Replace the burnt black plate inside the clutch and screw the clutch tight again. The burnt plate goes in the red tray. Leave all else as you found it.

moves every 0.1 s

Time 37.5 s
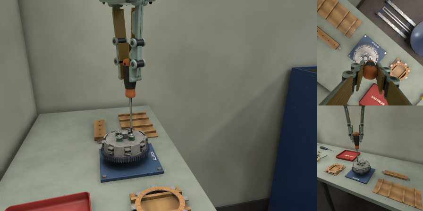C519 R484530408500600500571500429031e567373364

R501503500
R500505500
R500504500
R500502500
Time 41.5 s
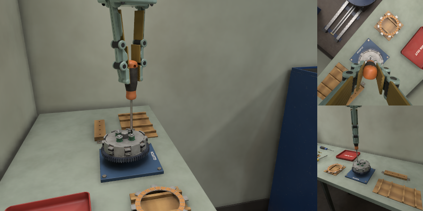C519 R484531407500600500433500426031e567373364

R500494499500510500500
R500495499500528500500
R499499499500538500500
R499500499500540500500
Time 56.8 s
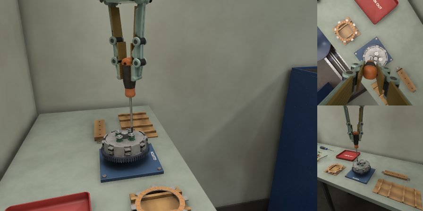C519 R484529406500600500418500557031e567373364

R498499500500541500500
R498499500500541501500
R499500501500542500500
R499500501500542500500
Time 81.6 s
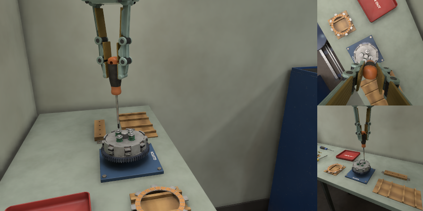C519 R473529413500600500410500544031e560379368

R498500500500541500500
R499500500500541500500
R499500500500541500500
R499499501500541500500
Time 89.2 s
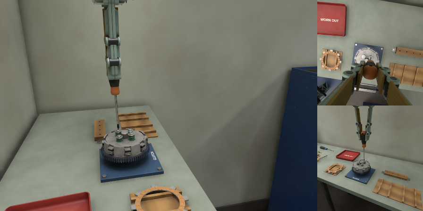C519 R473529413500600500483500598031e560379368

R499499501500541500500
R500500501500541500500
R500500501500541500500
R500499502500541500500
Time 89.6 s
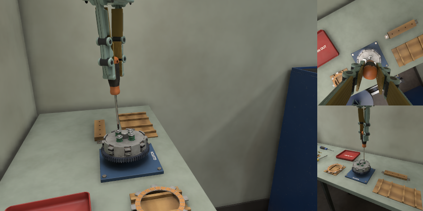C519 R472529413500600500544500590031e560379368

R500499502500541500500
R500500501500541500500
R500500501500541500500
R501500501500541500500
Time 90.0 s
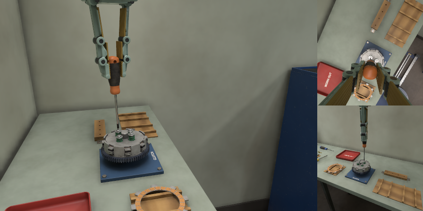C519 R472529414500600500588500548031e560380368

R501500501500541500500
R501499501500541500500
R501499501500542500500
R501500501500542500500
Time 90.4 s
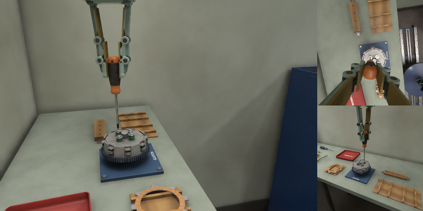C519 R473529415500600500599500487031e560379369

R501500500500541500500
R502500500500541500500
R502501500500533500500
R501503500500519500500
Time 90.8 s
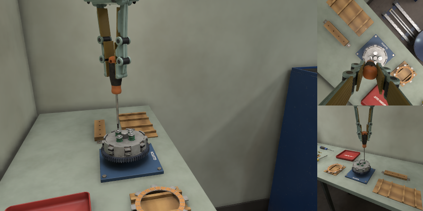C519 R474529415500600500576500435031e560379369

R500505499500508500500
R500505499500503500500
R500503500
hold
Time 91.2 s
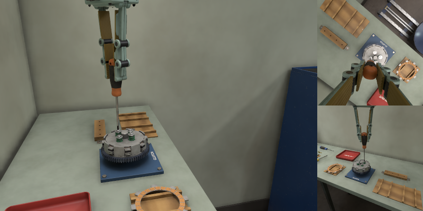C519 R474531415500600500570500429031e560380369

hold
R500502500500483500500
R499502500500466500500
R499502499500460500500
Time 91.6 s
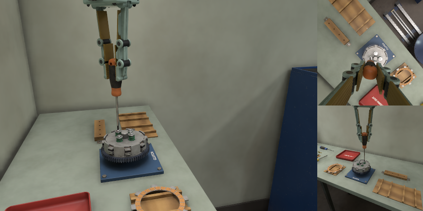C519 R473531415500600500585500448031e559380369

R499502499500459500500
R499502499500459500500
R499502499500459500500
R499502499500459500500
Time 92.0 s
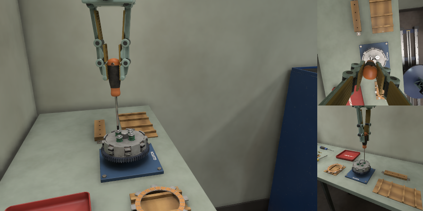C519 R473531414500600501600500506031e559380369

R499502499499459500500
R499502499499459500500
R500502499499459500500
R500502498500459500500
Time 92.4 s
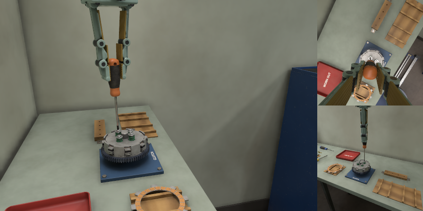C519 R472531414500600500579500562031e559380369

R500502498500459500500
R500502498500459500500
R501502499499458500500
R501502499499459500500
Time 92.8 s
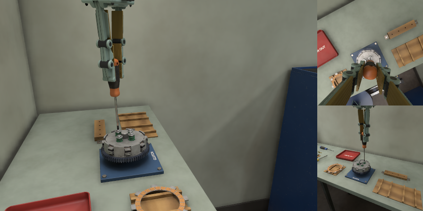C519 R472531413500600500529500596031e559380368

R501502499500459500500
R501502498500459500500
R501502499500459499500
R501502499500459499500
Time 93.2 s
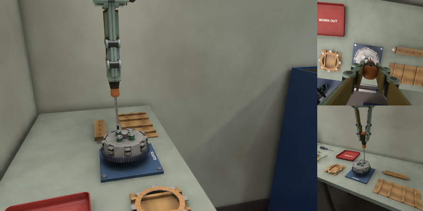C519 R473531413500600500469500595031e559380368

R502502499500459500500
R502502499500458500500
R501502500500459499500
R501502500500459499500
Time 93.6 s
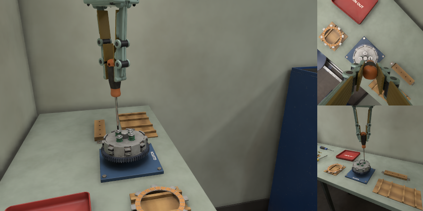C519 R473531413499600500420499560031e560379368

R501502500500459499500
R502502500500459500500
R502502501500459499500
R502502501500459499500
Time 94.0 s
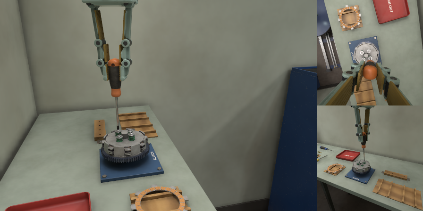C519 R474531413500600500400500504031e560379368

R501502501500459500500
R501502501500459500500
R501502501500459499500
R501502501500459499500
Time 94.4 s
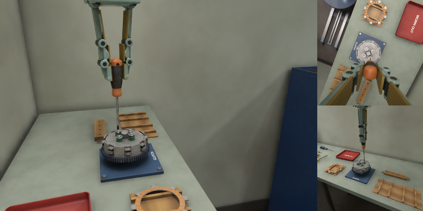C519 R474531413500600500416500446031e560379368

R501500501500469500500
R501496500500488500500
R500494500500510499500
R499495499500528499500
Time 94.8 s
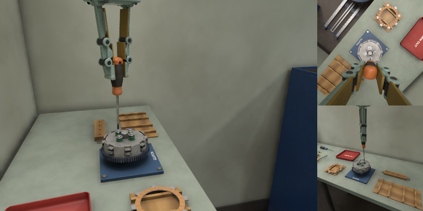C519 R474529413500600500428500431031e561379368

R499499499500538500500
R499500499500541500500
R499500499500541500500
R499500499500541500500
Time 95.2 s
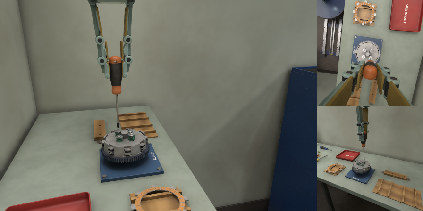C519 R474529413500600500401500483031e561379368

R499500499500541500500
R499500500500541500500
R499500500500541500500
R499500500500541500500
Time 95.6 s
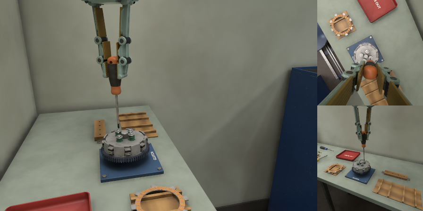C519 R473529413500600500410501544031e560379368

R499499500500541500500
R498500500500541500500
R498500500500541500500
R499500501500541500500
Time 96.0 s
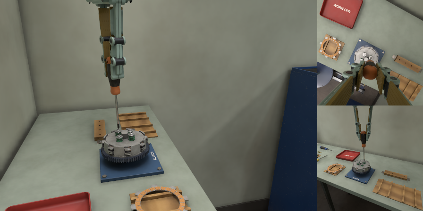C519 R473529413500600500453500588031e560379368

R499499501500541500500
R499499501500541501500
R499500501500541500500
R500500502500542500500
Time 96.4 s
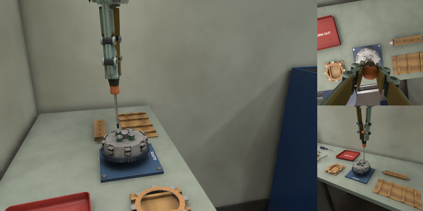C519 R472529413500600500513500599031e560379368

R500500502500542500500
R500499501500541500500
R500499501500541500500
R500500502500541500500
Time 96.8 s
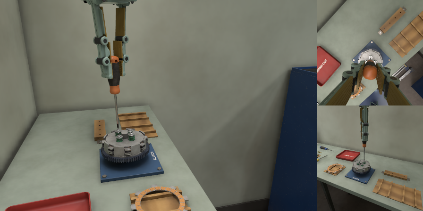C519 R472529414500600500569500572031e560379368

R501500502500541500500
R501500501500541500500
R501500500500541500500
R501499501500541500500
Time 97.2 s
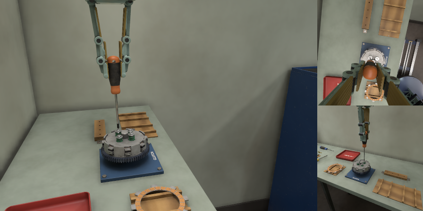C519 R473529414500600500598500518031e560379368

R501499501500541500500
R501500500500541500500
R501500500500541500500
R501500500500541500500
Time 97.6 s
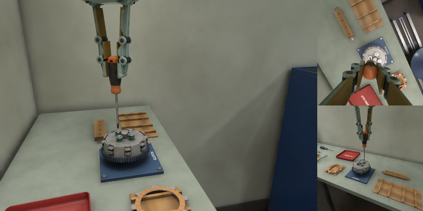C519 R473529415500600500590500457031e560379368

R501501500500534500500
R501503500500520500500
R501505500500508500500
R500505500
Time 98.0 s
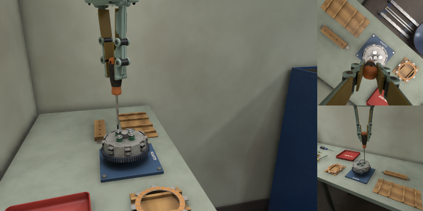C519 R474530415500600500571500429031e560380369

R500503500500501500500
hold
hold
R499502500500483500500
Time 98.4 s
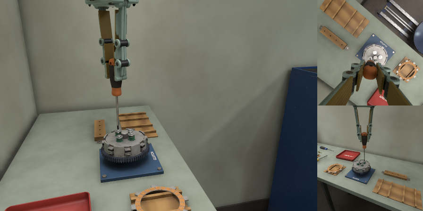C519 R474531415500600500570500429031e560380369

R499502500500466500500
R499502499500459500500
R499502499500459501500
R499502499500459500500
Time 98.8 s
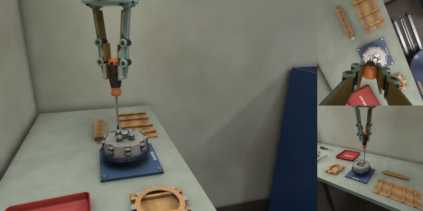C519 R473531415500600500597500475031e560380369

R499502499500459500500
R499502499500459500500
R499502499500459500500
R499502499500459500500
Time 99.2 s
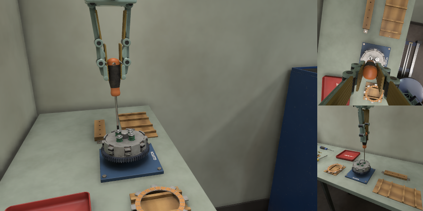C519 R472531414500600500594500535031e559380369

R500502498500458500500
R500502498500459500500
R500502499499459500500
R500502499499459500500
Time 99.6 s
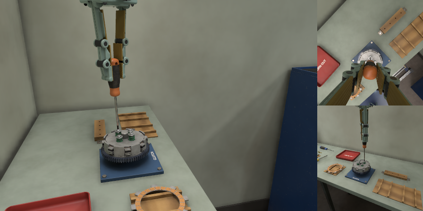C519 R472531414500600500556500583031e559380368

R501502498500459500500
R501502498500459500500
R500502498500459499500
R501502499499459499500
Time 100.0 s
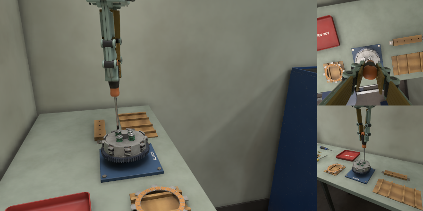C519 R472531413500600500499500600031e559380368

R501502499500459500500
R502502499500459500500
R501502499500459499500
R501502499500459499500
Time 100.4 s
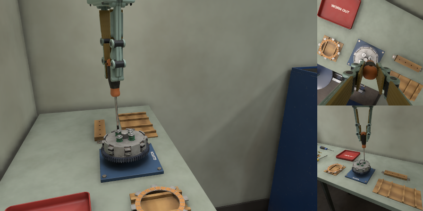C519 R473531413500600500442500581031e560379368

R502502499500459500500
R503502500500459500500
R502502500500459499500
R501502500500459499500
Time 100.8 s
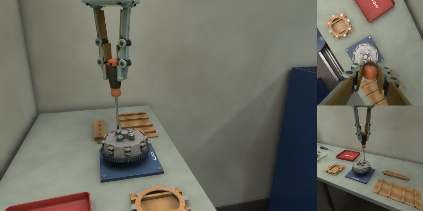C519 R473531413499600500406499533031e560379368

R501502501500459499500
R502502501500459499500
R502502501500459500500
R502502501500459500500
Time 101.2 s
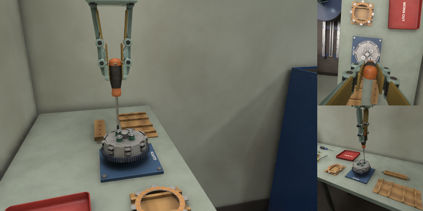C519 R474531413500600500404500474031e560379368

R501502501501459499500
R500502501501459499500
R500500501500470500500
R501496501500489500500
